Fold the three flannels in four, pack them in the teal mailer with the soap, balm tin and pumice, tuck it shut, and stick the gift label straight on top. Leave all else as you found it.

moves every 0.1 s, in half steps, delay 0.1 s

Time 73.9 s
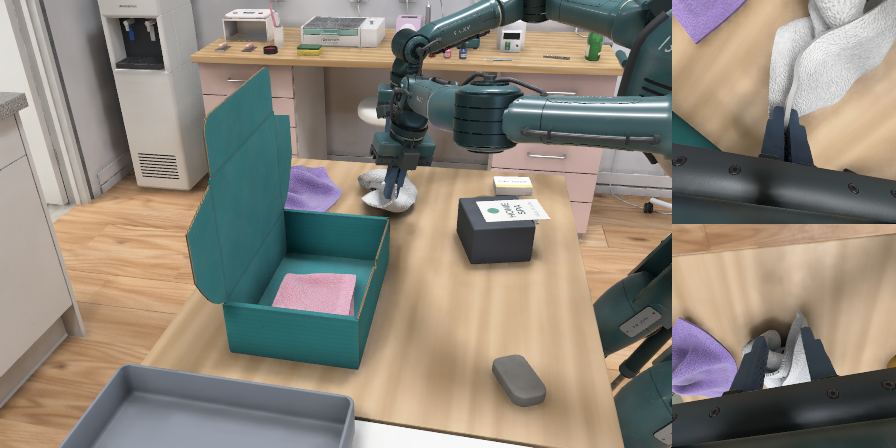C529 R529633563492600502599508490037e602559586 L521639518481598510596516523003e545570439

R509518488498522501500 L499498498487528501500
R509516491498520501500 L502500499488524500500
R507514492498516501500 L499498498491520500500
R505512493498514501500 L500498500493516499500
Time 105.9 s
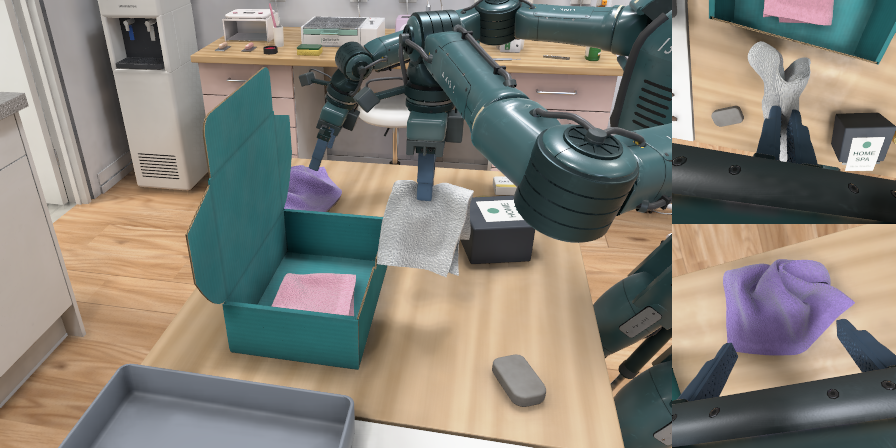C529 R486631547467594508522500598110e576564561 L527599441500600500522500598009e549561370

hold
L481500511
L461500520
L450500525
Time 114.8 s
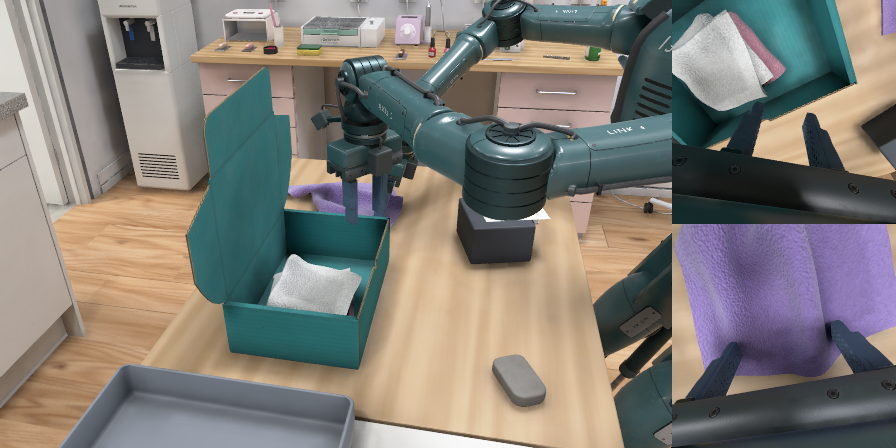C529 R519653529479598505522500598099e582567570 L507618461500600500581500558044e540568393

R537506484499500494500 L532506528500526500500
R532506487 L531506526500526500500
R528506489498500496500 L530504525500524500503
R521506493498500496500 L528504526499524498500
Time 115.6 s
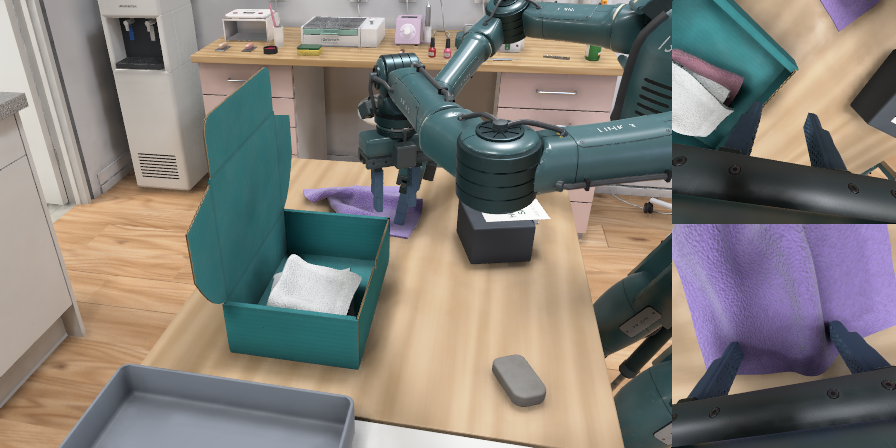C529 R528652525483598504523500597092e584566572 L520620472500600500597500525047e539569399

R500462509498510501497 L520502516500516500500
R500462509498510501500 L517502514500514500500
R502468508497510499500 L514502513500512500500
R501482506
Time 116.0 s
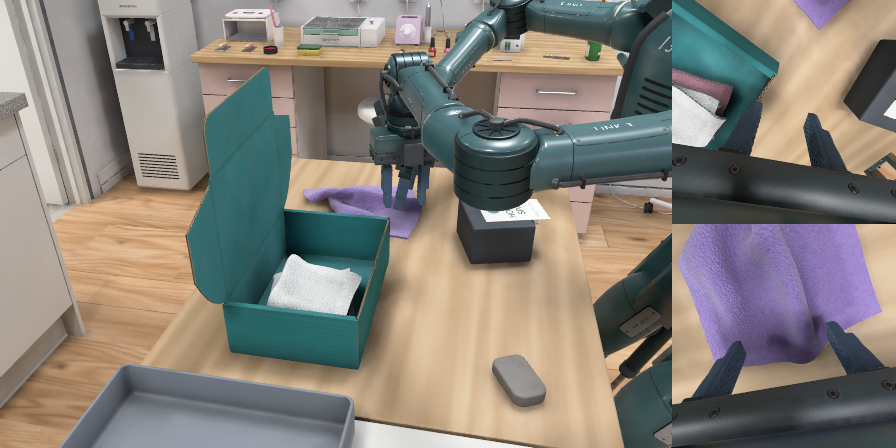C529 R528645527483598504530502595089e586563574 L524620475500600500599500515047e539570401

R501494502500502500500
L500502500
hold
hold
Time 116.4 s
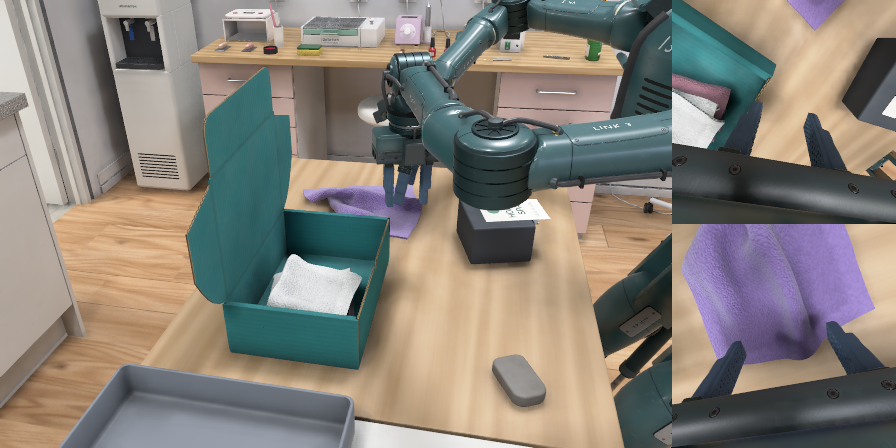C529 R528643527483598504532502595089e587562575 L525621476500600500599500513047e539570402

hold
R502500508499512498497 L502500508500504500500
R502500517496526497500e505494504 L502502517500508500500
R504500523496534497495 L504504523500512500500
R504500523496534497493 L503506526500514500500
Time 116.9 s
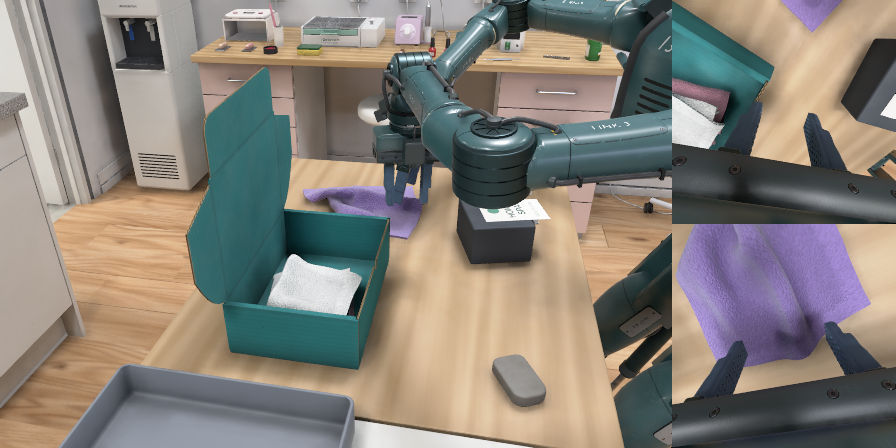C529 R529643529484599504540503591086e588562576 L525621477500600500599500510047e539570404

R505502522495536496500 L503506526500514500500
R505502522495536496497 L504506528500514500500
R505500522495536496500 L502508529500514500500
R504500523495536496496 L502510529500514500500
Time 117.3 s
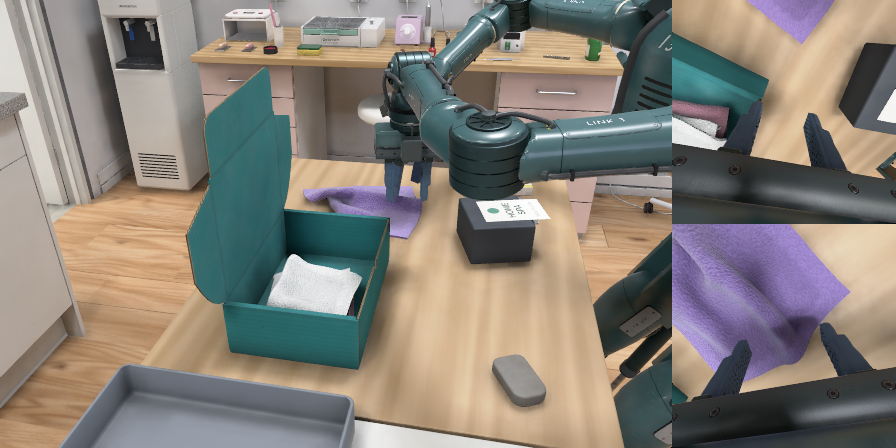C529 R530644534488599505563504578076e589562577 L526622483500600500600500500047e539570409

R504500523496536497500 L503510526500514500500
R505502522496536497497 L503510526500514500500
R505502522495536496500 L503512526500514500500
R504500523495534496496 L501514527500514500500
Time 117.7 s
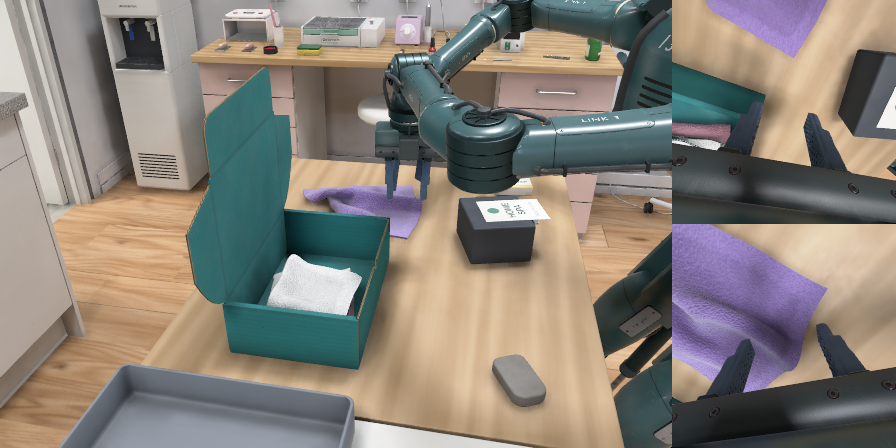C529 R531644539492600505582504558069e591562579 L526624489500600500599500489047e539571415

R504500523496534497500 L501518527500514500500
R504502520496532497497 L502522529500514500500
R503502519496530497500 L502526529500516500500
R502500517496528497496 L502528529500516500500e507508528
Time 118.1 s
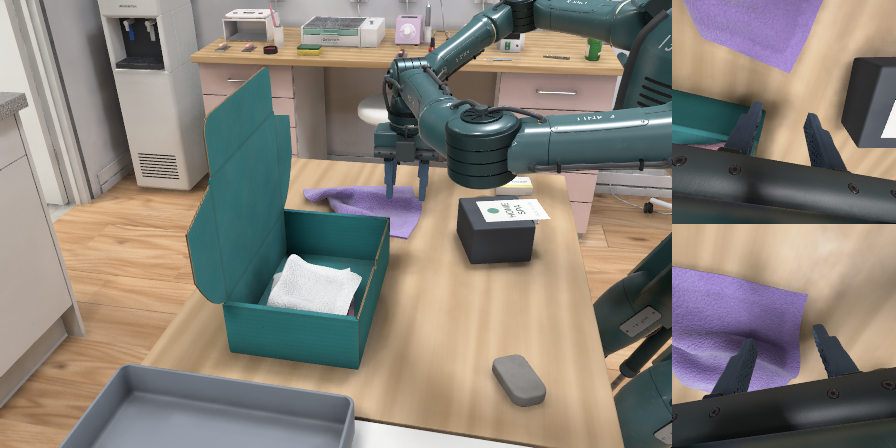C529 R532644543496600503594503535062e593563581 L526628495500600500598500479047e540573421

R504500516498528496500e504496503 L501528527501516502500e506506524
R504502516498526496496e503494501 L501528527501514502500e507508526
R502502512496522497500 L502530524500514500500
R502502512496518497497 L501532522500512500500
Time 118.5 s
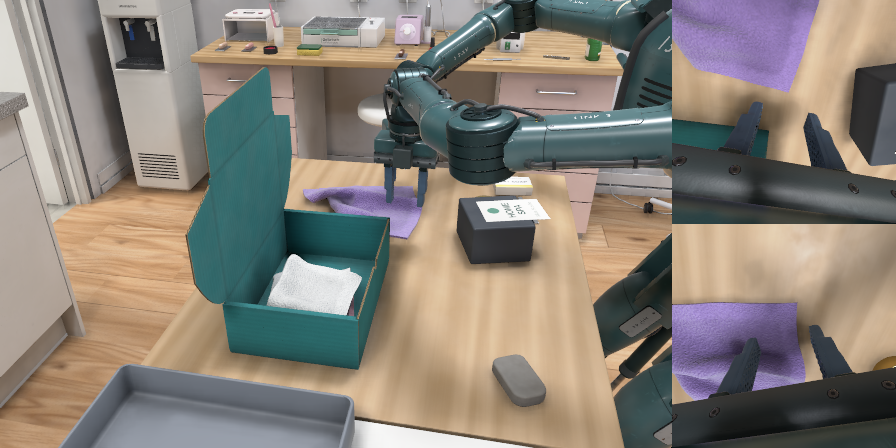C529 R532644547498600502599501515054e594563581 L527634501500600500595500468047e542575427

R501500511499514498500 L501532518500510500500
R502502508499512498497 L502532515500510500500
R502502504500510500500 L500528512
R499504503500506500500 L499528507500504500500
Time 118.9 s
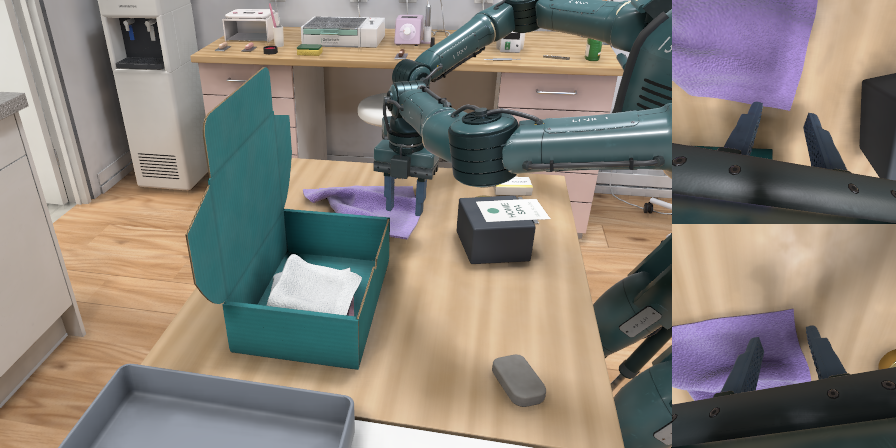C529 R533644549500600500600500503048e595563582 L527641505500600500592500460047e544578432

R499508503 L499528503
R500516500 L500526500
R500522500 L500526500
R500528500 L500526500
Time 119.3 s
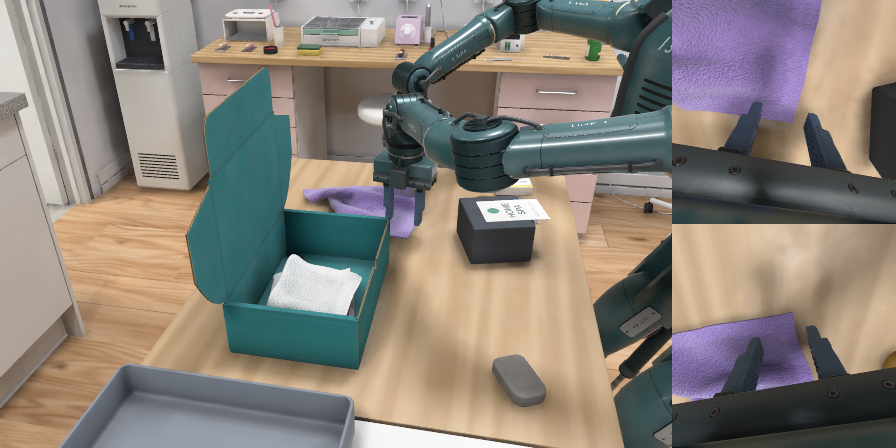C529 R533646550500600500600500501048e595564582 L527647506500600499591500458047e545582434

R500528500 L501522502
R500522500 L500518500
R500516500 L500512500
R500510500 L500508500
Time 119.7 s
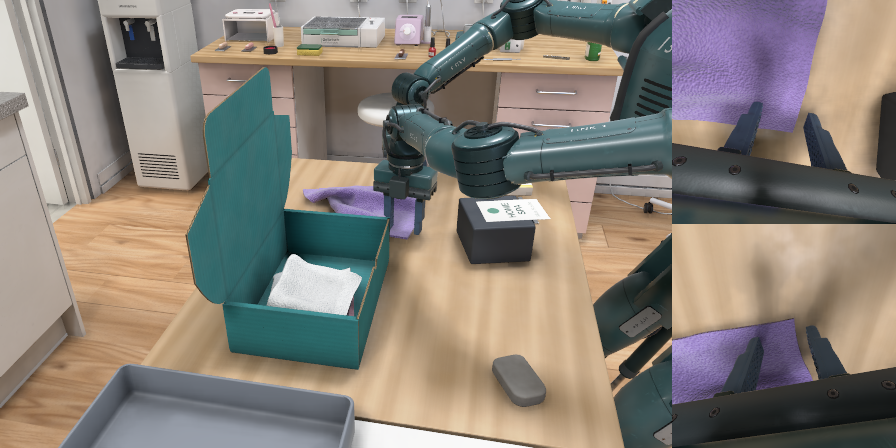C529 R533652550500600500600500501048e594567581 L527652506500600500591500458047e546584434

R500506500 L500508500
R500504500
R500504500
hold
hold
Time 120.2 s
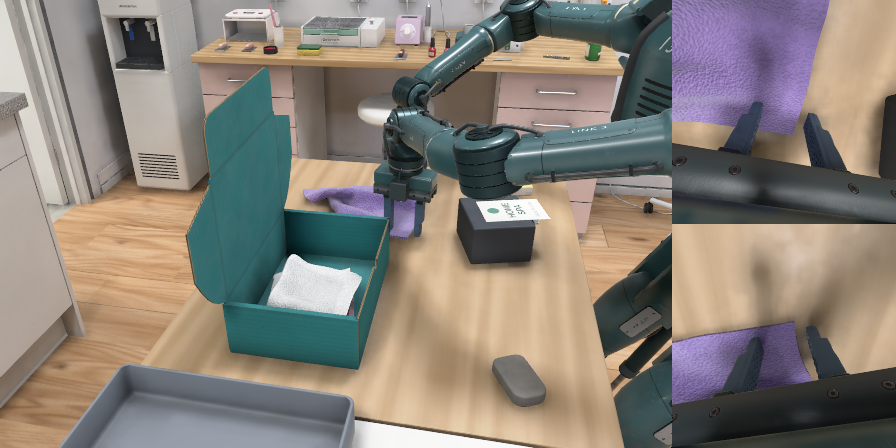C529 R533653550500600500600500501048e594568581 L527652506499600500591500458047e546585434

R500504500499500498493 L500506500499500498494
hold
hold
hold
R502504499500500500493 L502506499501500497490
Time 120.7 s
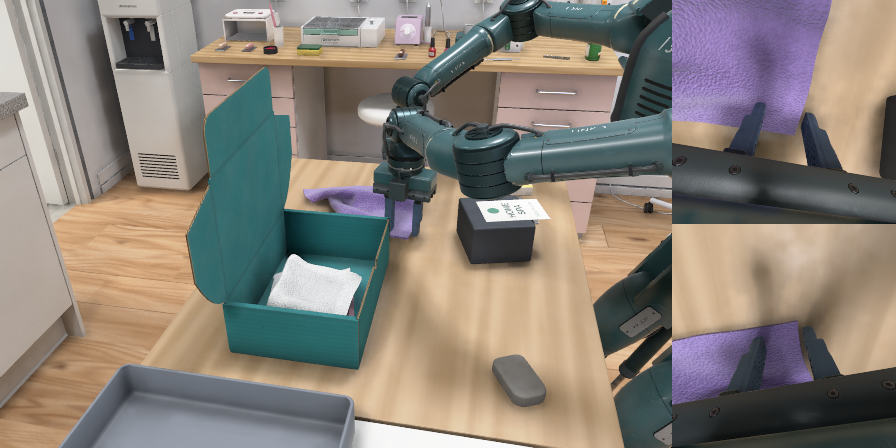C529 R533653550500600500600500501041e594568581 L527652506499600500591500458041e546585435

L502506499501500497490
R503504501499500498497 L504506498499500498500
L504506498499500498503
R503504501501500497495 L504506498499500498495
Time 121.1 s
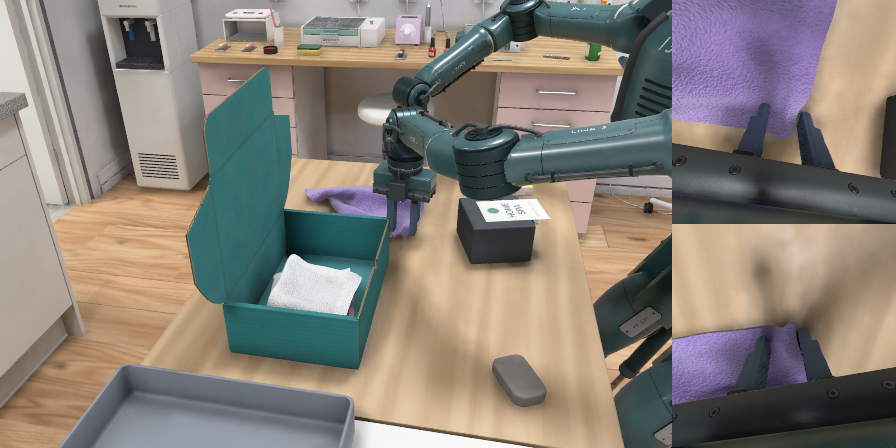C529 R533653549499600500600501501032e594568581 L527652506499600500591501458032e546585434

hold
hold
hold
R501504502500500500492 L501506497499500498492
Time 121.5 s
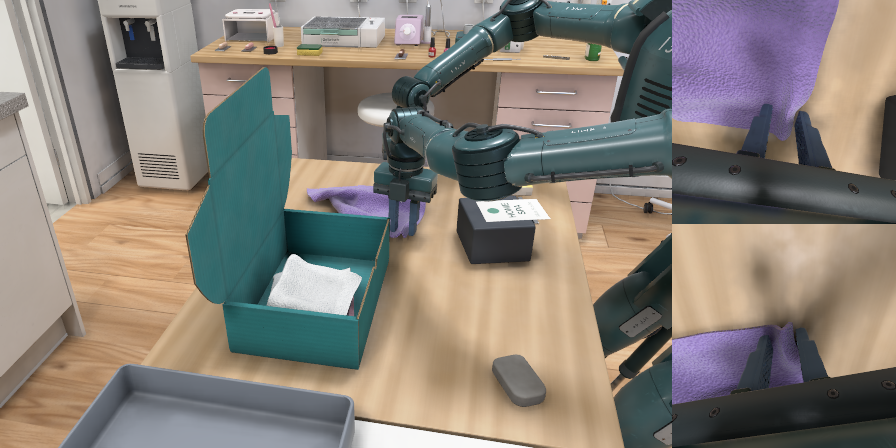C529 R533653549500600500600500501027e594568581 L527652506499600500591501458027e546585434

hold
hold
hold
R503504501499500498493 L502506499499500498493
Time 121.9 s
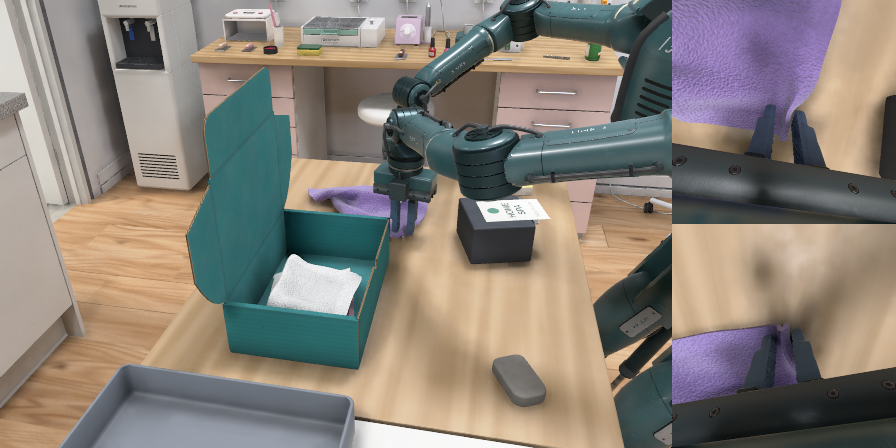C529 R533653549499600500600501501019e594568581 L527652506499600500591501458019e546585434

hold
hold
hold
R500504500501500497495 L502506499499500498495
hold
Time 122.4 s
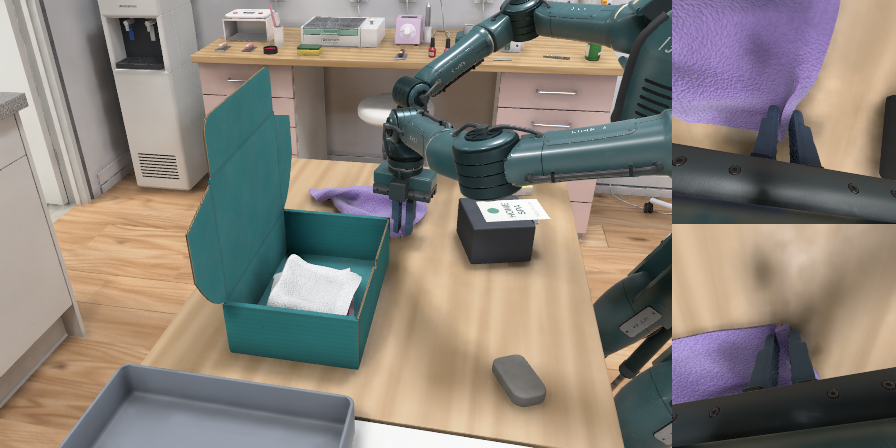C529 R533653549499600500600501501013e594568581 L527652506500600500591501458013e546585434

hold
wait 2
R502504499500500500500
hold
hold
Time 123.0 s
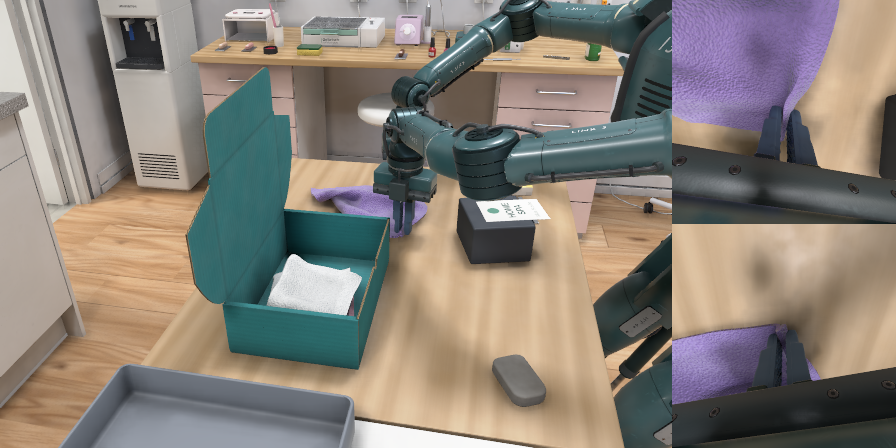C529 R533653549500600500600500501007e594568581 L527652506500600500591500458009e546585434

hold
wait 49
R501490502499502498500 L501494497
R501474502499504498500 L501478497500496500500
R498460501500504500500 L497462499500494500500
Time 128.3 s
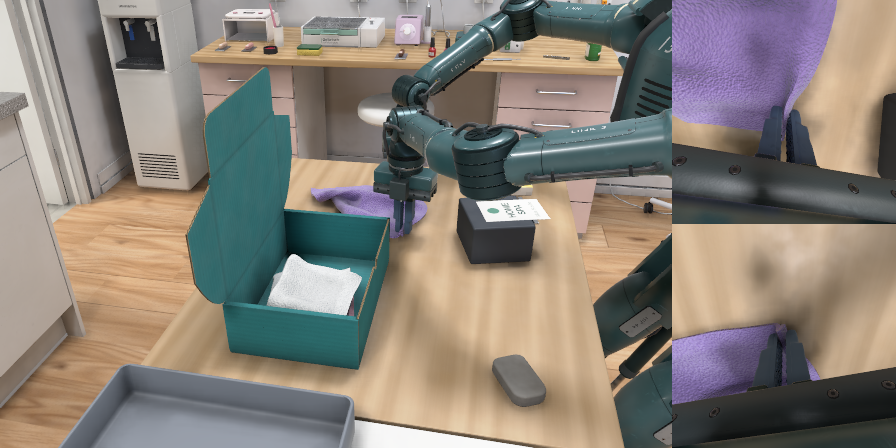C529 R533651550500600500600500499006e594567582 L527650506500600500591500459007e545584433

R498452501500506500500 L497452499500494500500e492470498
R498444501500506500500 L496444497500494500500
R497436499500506500500 L494438497500494500500
R496428497500508500500 L493428495499494498500
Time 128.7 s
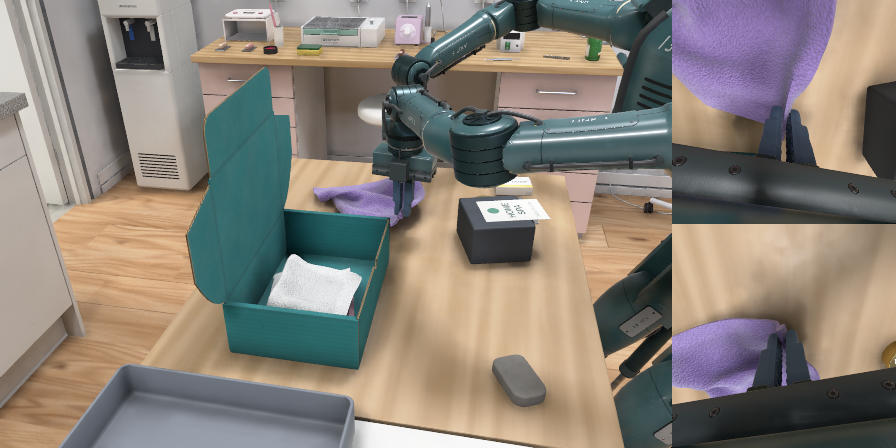C529 R532641550500600500600500496006e596563582 L526640505500600500593500463007e544579433

R495420498500510500500 L490420494499492498500
R494416497500510500500e504462498 L489416492500492500500
R495418496500510500500e503460496 L490418490500492500500
R496424493500508500500 L491422489500492500500
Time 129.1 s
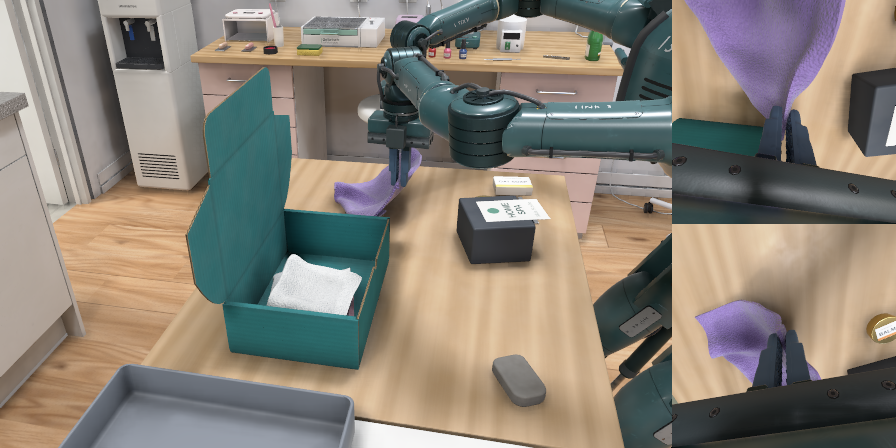C529 R531623549500600500599500489006e597556583 L524623504500600500595500468007e542571431

R496428493500506500500 L491428489500494500500
R499436489499506498500e501486497 L495436487500496500500e497462490
R502440483499506498500e498474492 L497440481500494500500e496462484
R505442477500506500500 L500442475500494500500
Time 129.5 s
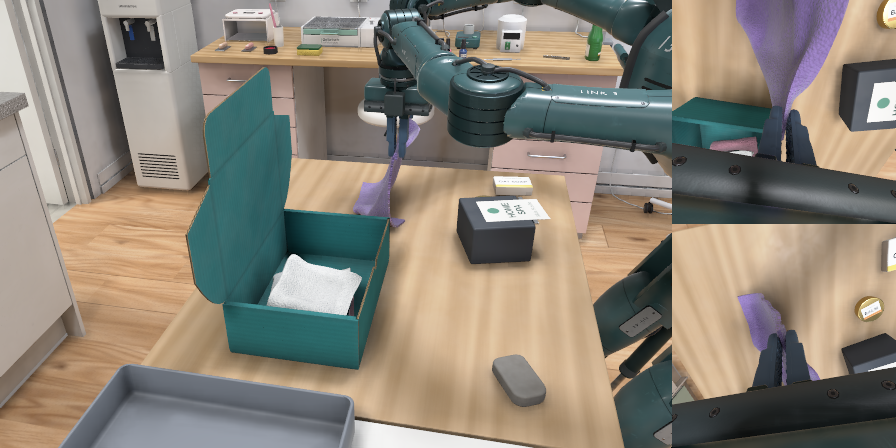C529 R531608547500600499599500484006e597550582 L523608501500600500596500472007e542563429

R509440470 L501442470500494500500
R511444466500504500500 L503444464
R511448462500504500500 L506448460499496498500
R511454457500504500500 L505454456500496500500e496472456
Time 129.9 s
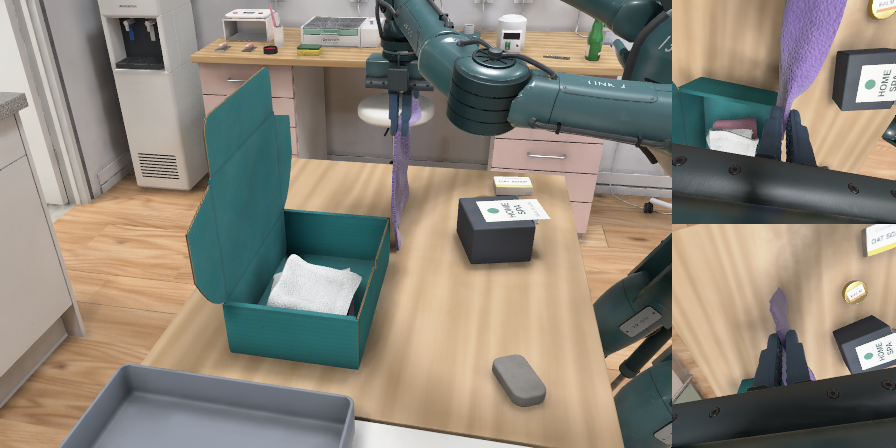C529 R533595540500600500598500480006e597543580 L523595493500600500597500476007e540556421

R512462455 L504460454500496500500e499462453
R509472454499502498500 L506472453e500472450
R508482452499502498500 L508480452e499486453
R505490447 L505490447e500492450
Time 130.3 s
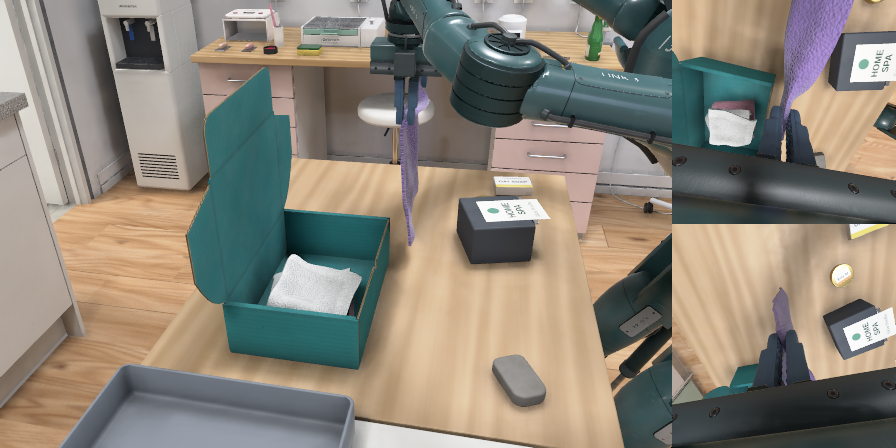C529 R535588531500600500598500478006e595539577 L525589484500600500597500478007e540550414

R503494443 L503494443e503486443
R502496437 L502498437e506482437
R501496431 L501498431
R501498427 L501498427
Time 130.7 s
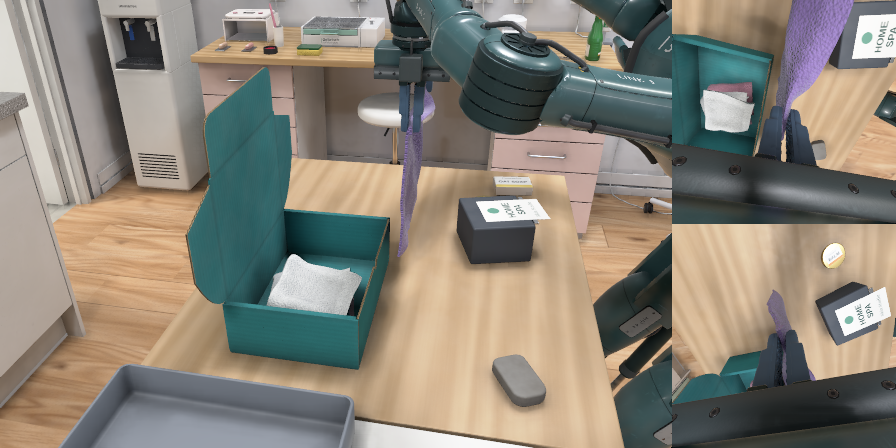C529 R536587518501600500598499478006e590537571 L525587472500600500597500478007e541548401

R500500425 L501498424
R501500424e471484452 L501498424
R504498425 L501498424
R505498426 L505498426
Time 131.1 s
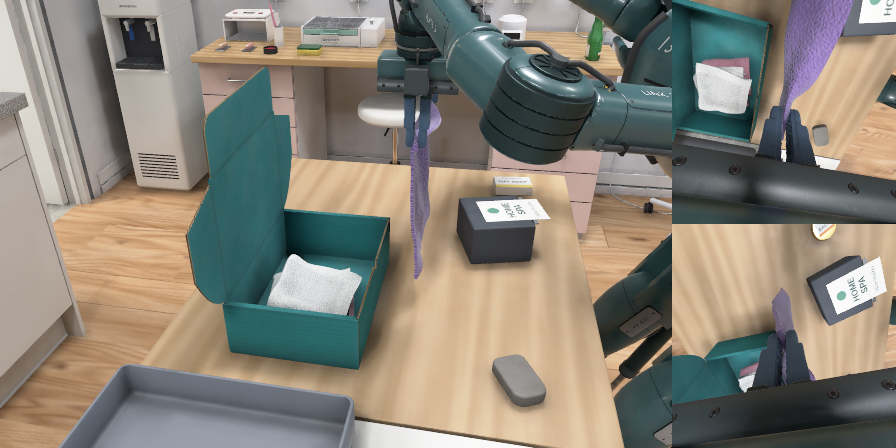C529 R536587502501600500598499478006e584534562 L525587455500600500597500478007e543549386

R507500430 L509500429e526502435
R512502434 L511502432
R516502434 L514500435
R520502432 L521502434
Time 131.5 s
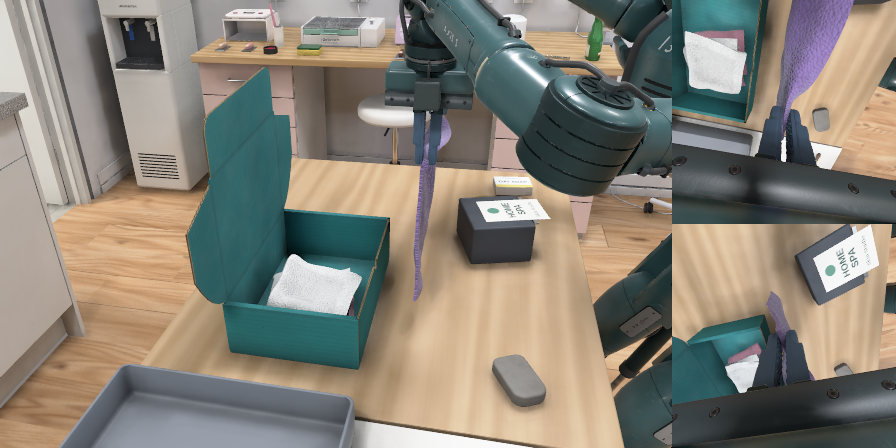C529 R538587487501600500598499478006e579532552 L527587440500600500597500478007e549550372

R522504433 L522504433
R525504434 L525506434
R526506435 L526506435
R526506440 L526506440
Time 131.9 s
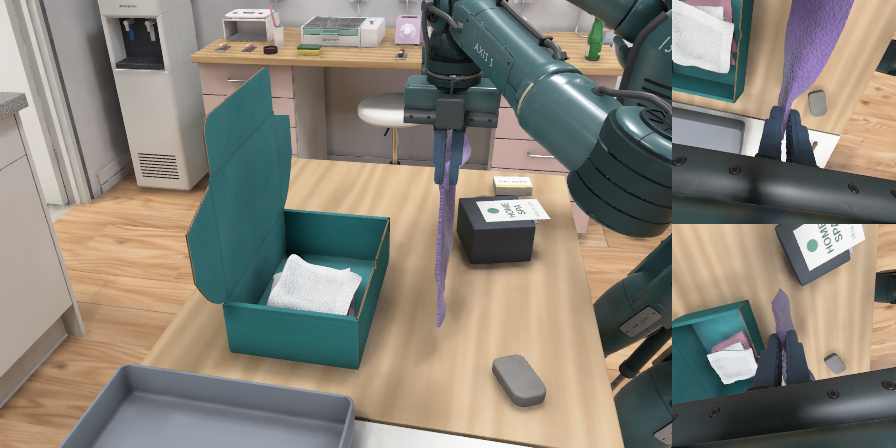C529 R543588473501600500598500478006e575531542 L532588426500600500597500478007e557553359

R525506445 L526506447
R523504455 L525504454
R519504464 L521504463
R512502480 L512502480
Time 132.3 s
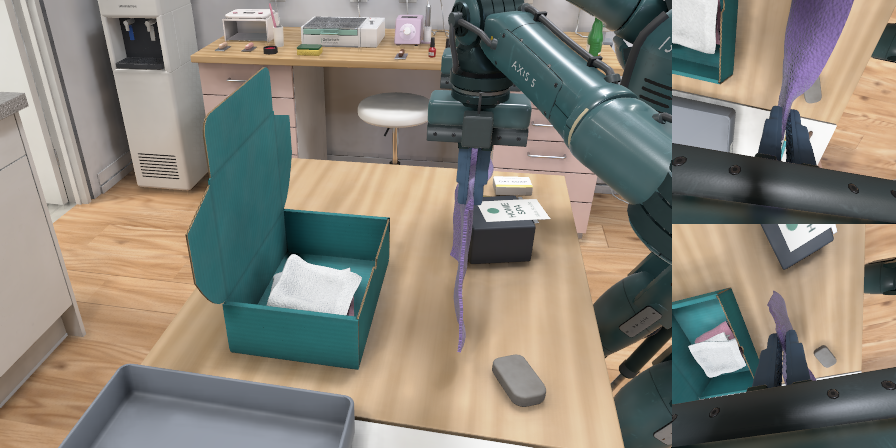C529 R548589462500600500598500478006e573530534 L538589415500600500597500478007e566556350

L503502494
R500500500
hold
hold
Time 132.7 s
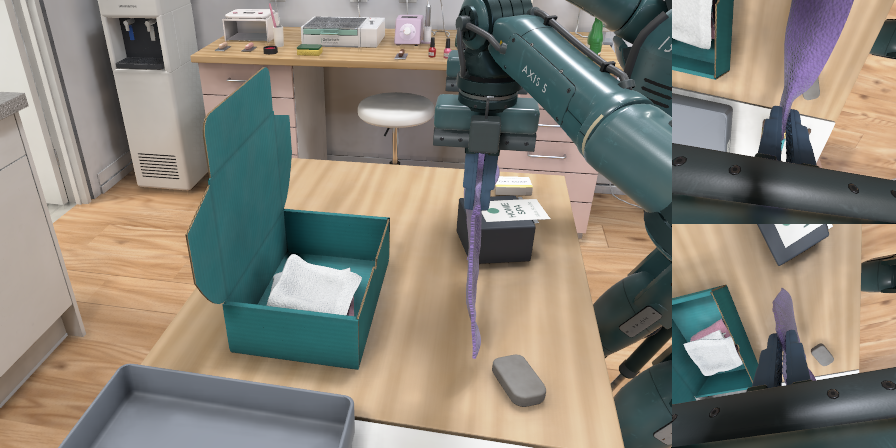C529 R549589460500600500598500478006e573530532 L539589413500600500597500478007e568557348

hold
hold
hold
hold
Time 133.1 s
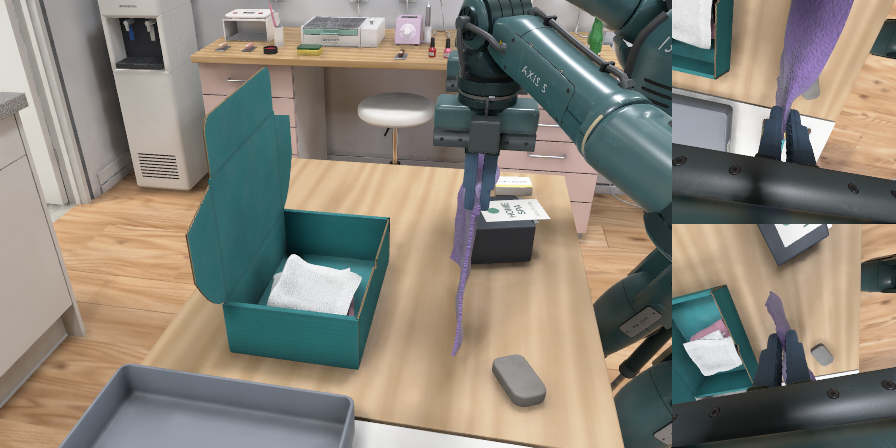C529 R549589460500600500598500478006e573530532 L539589413500600500597500478007e568557348

hold
hold
hold
hold
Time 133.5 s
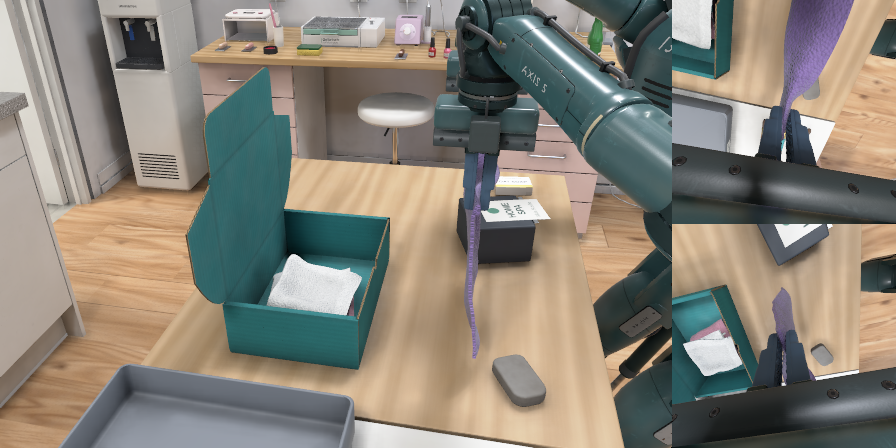C529 R549589460501600500598500478006e573530532 L539589413500600500597500478007e568557348

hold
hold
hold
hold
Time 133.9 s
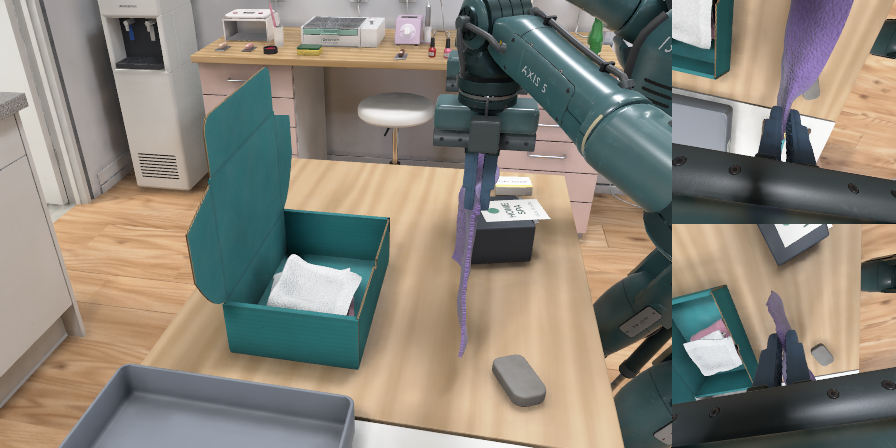C529 R549589460500600500598500478006e573530532 L539589413500600500597500478007e568557348

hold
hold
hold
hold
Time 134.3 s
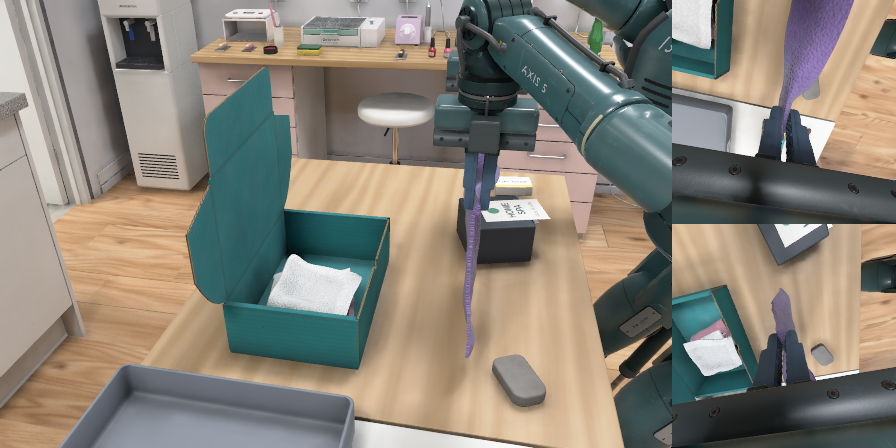C529 R549589460500600500598500478006e573530532 L539589413500600500597500478007e568557348

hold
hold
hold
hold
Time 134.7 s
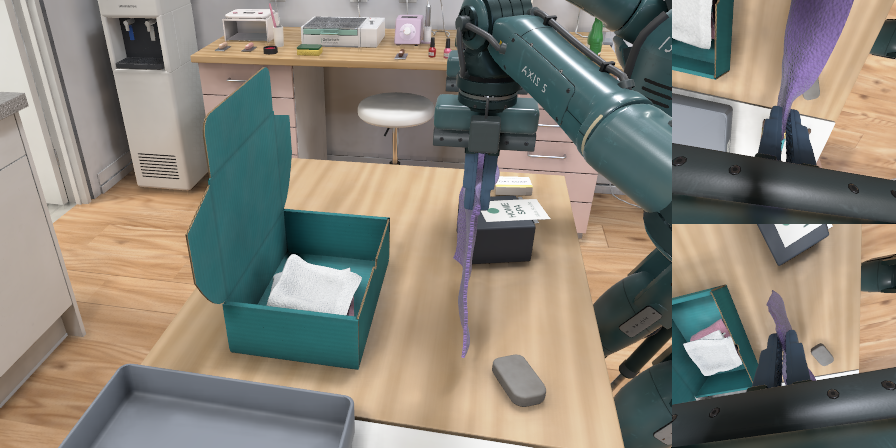C529 R549589460500600500598500478006e573530532 L539589413500600500597500478007e568557348

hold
R498512501 L497510499
R496524500 L496522500
R492532502 L494532501
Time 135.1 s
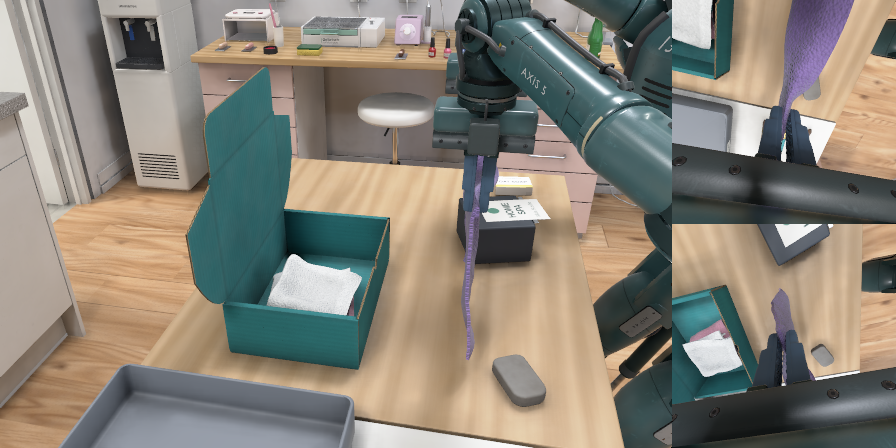C529 R549592460500600500598500478006e572531532 L538591413500600500597500478007e568557347

R490534503e496510500 L489536501
R489536504 L488536502
R486534503 L485534502e500500500
R482532505 L483532502e498500501
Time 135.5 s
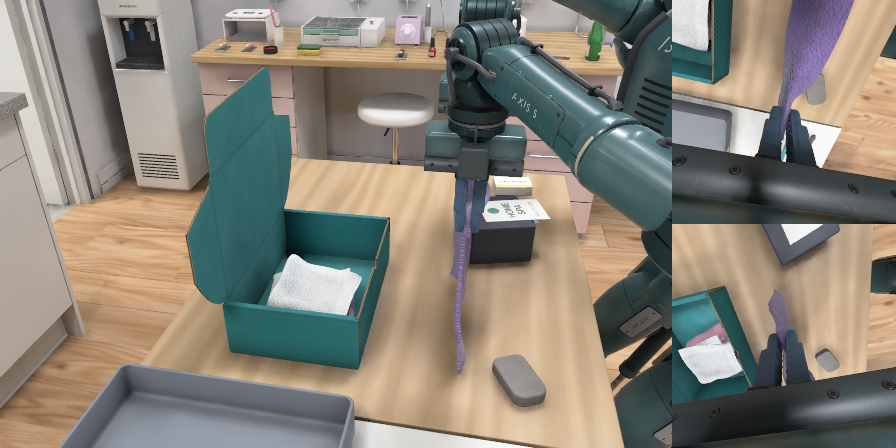C529 R547598461501600500598499478006e571533532 L536598414500600500597500478007e568559347

R480530504 L481528503e492508507
R476528506 L478528505e489512509
R473528506 L472528507e489506509
R470528508 L469528506e486506512
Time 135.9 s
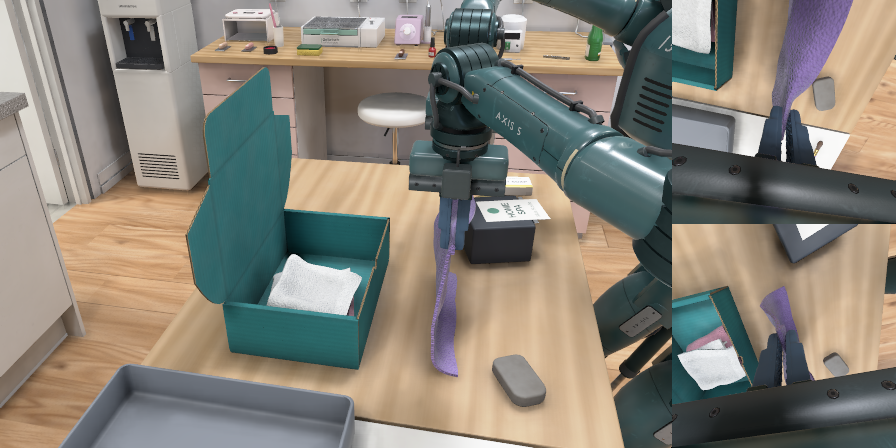C529 R542604462501600500598499478006e569537531 L532604415500600500597500478007e567560348

R468528508 L469526506
R470526508 L470526508
R472526507 L470528508
R472528507 L472528507
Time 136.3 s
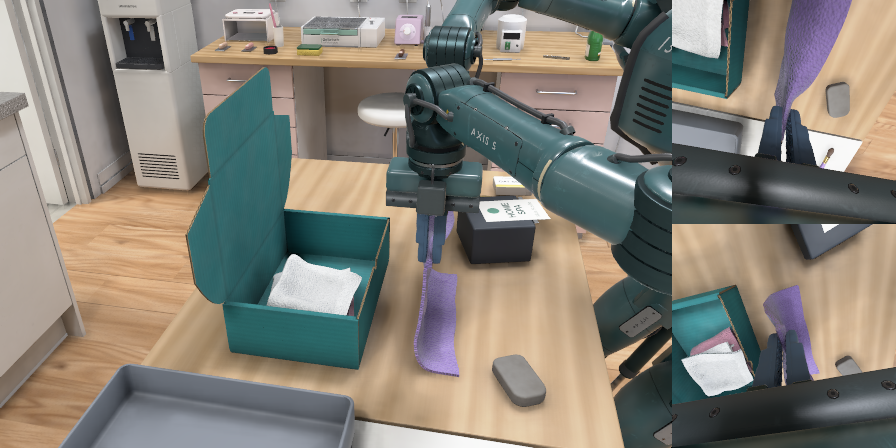C529 R536610464501600500598499478006e568542530 L525610416500600500597500478007e563562351

R470528508 L471528505
R470528508 L471530505
R472530507 L472530507
R472530507 L472530507
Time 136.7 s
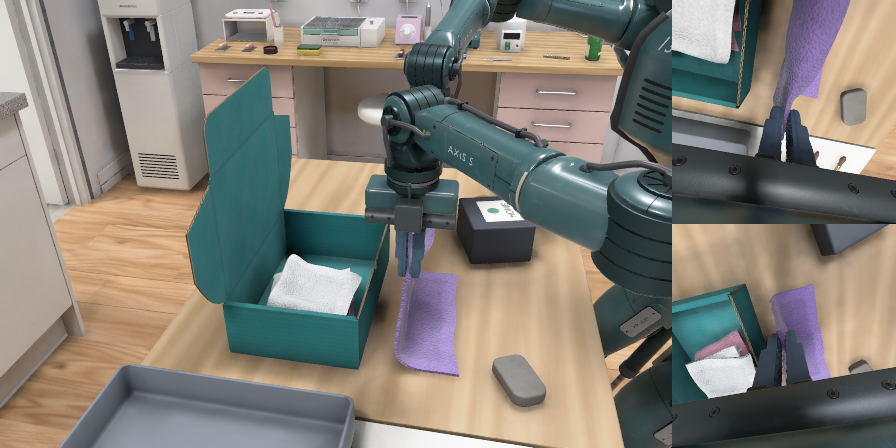C529 R529617465501600500598499478006e566546529 L519617417500600500597500478007e560564354

R472528507 L472528507
R473526506 L473526506
R476526506 L476524506
R480522504 L480522504
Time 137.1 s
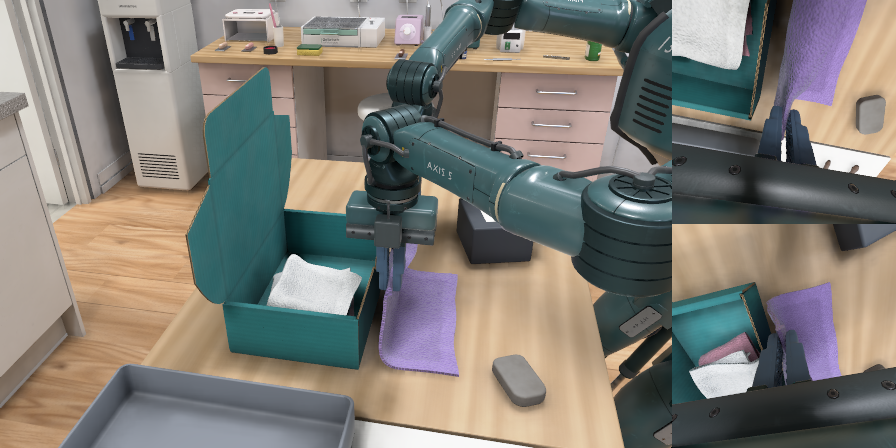C529 R523623466501600500598499478006e565551527 L513623419500600500597500478007e557566357

R483518502 L483518502
R489508501 L489510501
R496502502
hold
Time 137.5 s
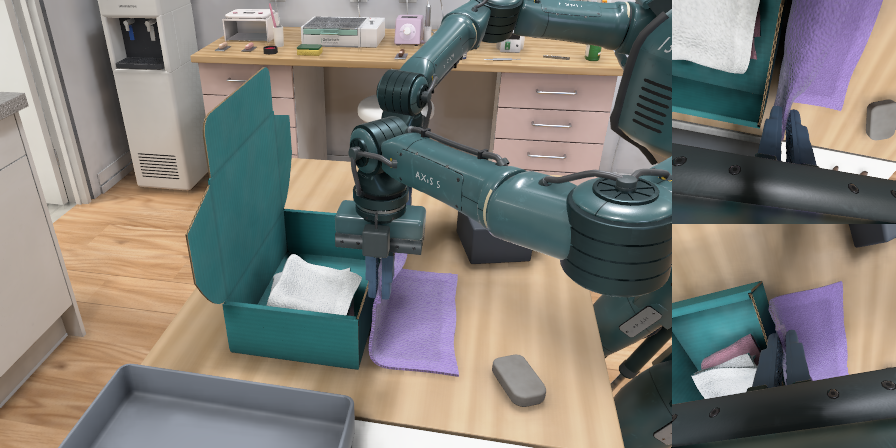C529 R520626467501600500598499478006e565554526 L510626419500600500598500478007e556568359

hold
R500500500
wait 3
R506502499500500504500 L506500499500500504500
R512504498502500508500 L511502499502500508500
R514504497503500510500 L517506498503500510500
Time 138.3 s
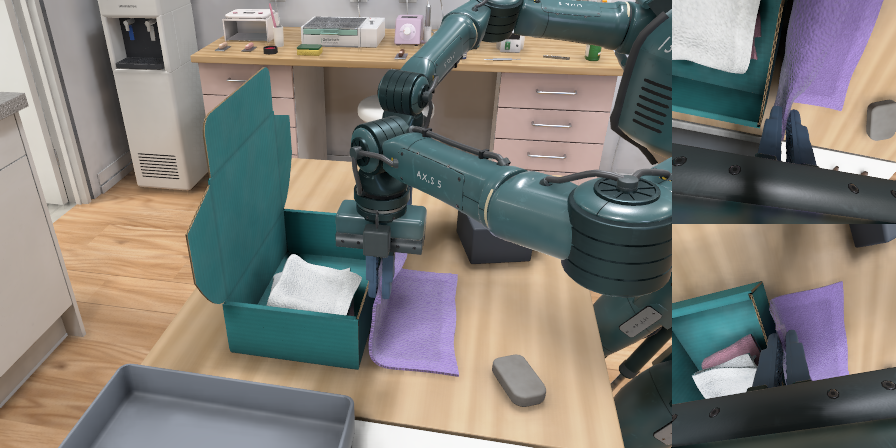C529 R521626467499600500598501478006e565554526 L510626419499600500597501478007e556568359

R516506496504500511500 L516508496501500511500
R517508498502500512500 L518510495501500511500
R519510497502500512500 L519510497502500512500
R519512497502500512500 L519512497502500512500
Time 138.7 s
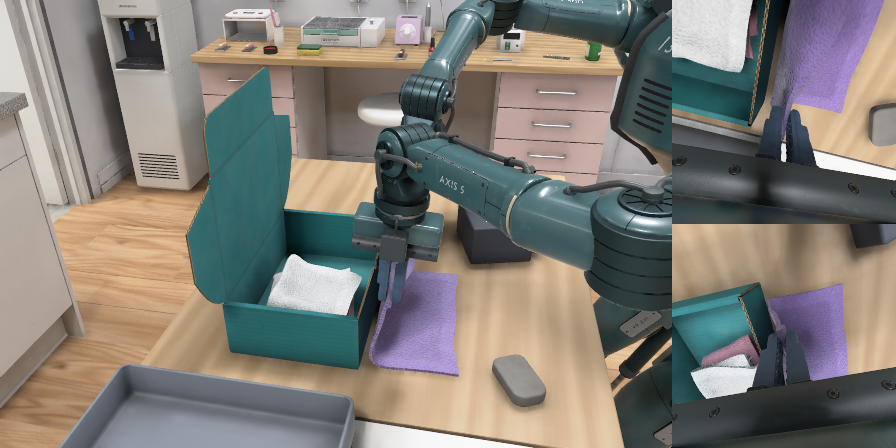C529 R525628466490599502597510478006e565550528 L514628418490599502597510478007e561569353

R520512496502500512500 L519514497504500511500
R519514497502500512500 L519514497504500511500
R519516497503500510500 L520516496502500512500
R520518496503500510500e501488490 L520520496501500511500
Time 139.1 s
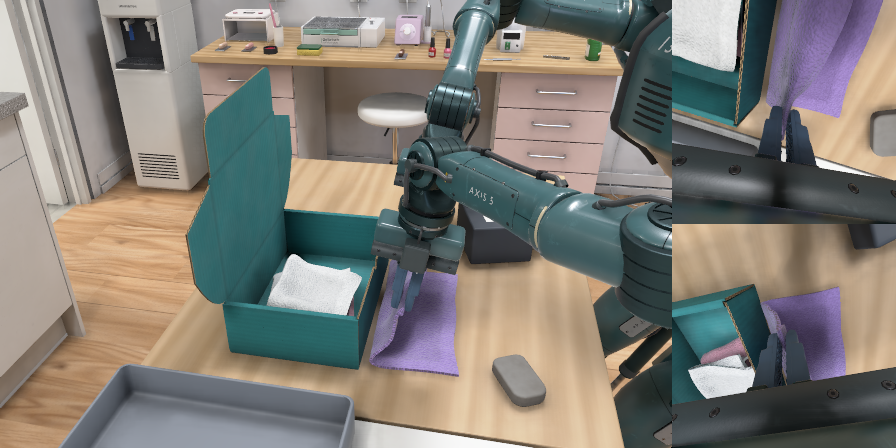C529 R528630466481598504596519479006e566549528 L518630418482598504596519478007e565569350

R520522496501500511500 L520522496503500510500
R519524497501500511500 L520524496504500511500
R519526497503500510500 L519524497503500510500
R518526495503500510500 L519526497502500508495
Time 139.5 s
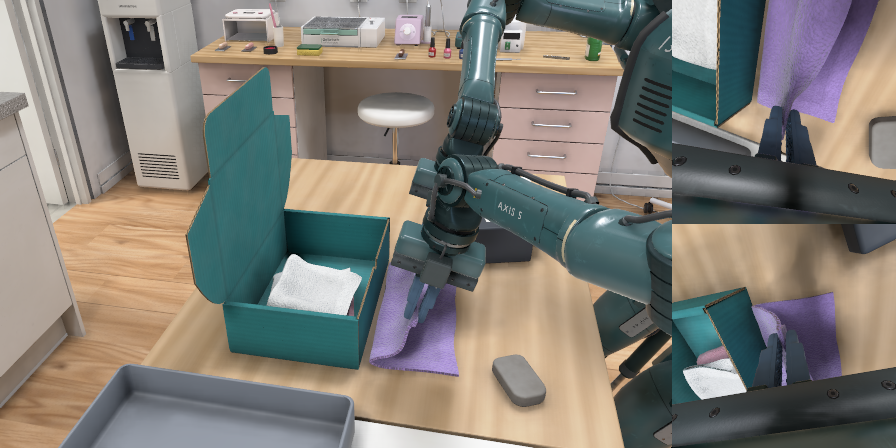C529 R533635465474596506594526479006e566547526 L522635417474596506594527479007e569571346

R517528498502500508500 L518526495500500509500
R517528498502500508500 L518530495502500508500
R516530496501500506500 L517530498501500506500
R515532494501500506500 L516532496501500506500
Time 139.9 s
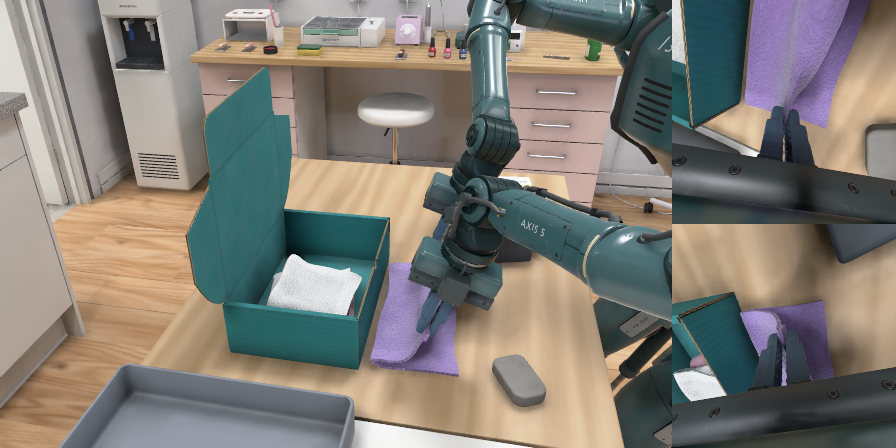C529 R536640464468594508592533479006e565549523 L526640416468594507592533479005e573572344

R514532497500500504500 L514532497501500506500
R512530498500500504500 L514530497
R508524498e495522496 L512524498502500504500e502500499
R506514499e497518499 L506514499
